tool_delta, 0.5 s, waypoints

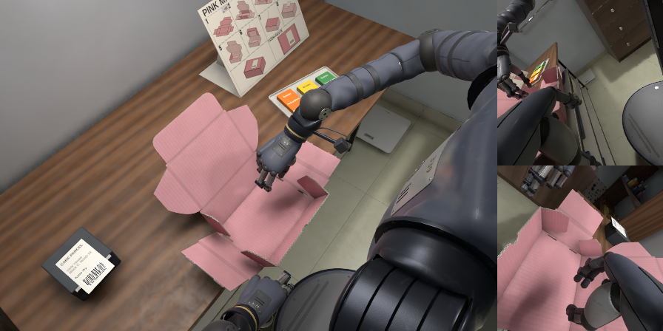R 53 771 480, -10 99 3, -74 -5 -68, 35, tips 15 22 124, 24 73 125, 6 71 125, -10 40 66, -21 39 59. L 40 805 183, 11 98 14, -60 18 -78, 95, tips 15 9 124, 23 -101 126, 7 -102 126, -10 -41 66, -21 -39 59. Base. Camera 1648, -1 83 56, 100 2 0

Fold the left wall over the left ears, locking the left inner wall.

R497488490495530533503t499499501i500500500m500502501r500500500l500499500 L499383528500500500501t500500500i500498499m500500500r500500500l501500499 B500500500
